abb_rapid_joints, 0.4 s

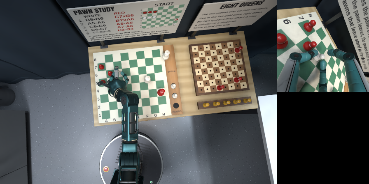R joints -15 18 77 39 -70 34, 610 222 37, 78 28 -57, 56 -72 41, 32, tips 0 -24 152, 21 12 152, -21 12 153. Torso joints 701. Base. Camera 419 56 1015, 12 3 -99, 26 -96 0
MoveAbsJ [-15.4,18.3,77.3,38.7,-70.2,33.7], vmax, fine, tool0;
g_MoveTo 31.7;
Set_thumb [0.0,-24.3,152.3];
Set_index [20.8,12.0,152.5];
Set_middle [-20.9,12.0,152.6];
Set_torso [700.7];
Set_base [0.0,0.0,0.0];

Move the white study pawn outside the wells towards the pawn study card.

MoveAbsJ [-15.5,18.4,77.0,38.7,-70.0,33.6], vmax, fine, tool0;
g_MoveTo 17.9;
Set_thumb [0.0,-15.1,152.3];
Set_index [15.2,8.4,152.5];
Set_middle [-15.9,9.1,152.6];
